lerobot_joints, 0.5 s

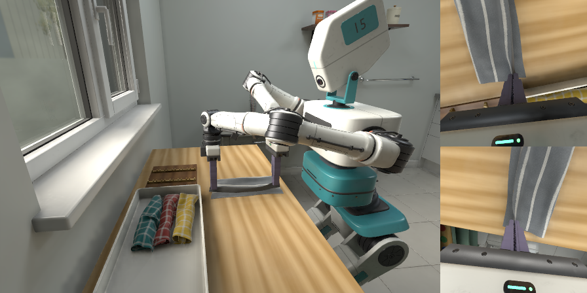R joints 121 15 -105 123 -67 64 98, 283 5 36, -1 10 -99, 2 -99 -10, 2. L joints 106 1 -107 62 -71 89 -122, 526 9 35, 0 10 -100, -2 100 10, 2. Torso joints 213. Base. Camera 561 803 485, -7 -94 -34, -100 8 -1
{"right_j1.pos": 121.2, "right_j2.pos": 15.2, "right_j3.pos": -105.1, "right_j4.pos": 122.8, "right_j5.pos": -67.3, "right_j6.pos": 63.9, "right_j7.pos": 98.5, "right_grip.pos": 2, "left_j1.pos": 106.0, "left_j2.pos": 0.7, "left_j3.pos": -106.5, "left_j4.pos": 61.5, "left_j5.pos": -71.0, "left_j6.pos": 88.7, "left_j7.pos": -121.6, "left_grip.pos": 2, "t1.pos": 212.8, "forward.pos": 0.0, "left.pos": 0.0, "turn_left.pos": 0.0}

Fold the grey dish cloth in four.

{"right_j1.pos": 121.0, "right_j2.pos": 16.0, "right_j3.pos": -104.7, "right_j4.pos": 123.2, "right_j5.pos": -67.6, "right_j6.pos": 63.0, "right_j7.pos": 98.5, "right_grip.pos": 0, "left_j1.pos": 106.3, "left_j2.pos": -0.3, "left_j3.pos": -107.0, "left_j4.pos": 60.5, "left_j5.pos": -71.1, "left_j6.pos": 90.1, "left_j7.pos": -121.8, "left_grip.pos": 0, "t1.pos": 212.8, "forward.pos": 0.0, "left.pos": 0.0, "turn_left.pos": 0.0}
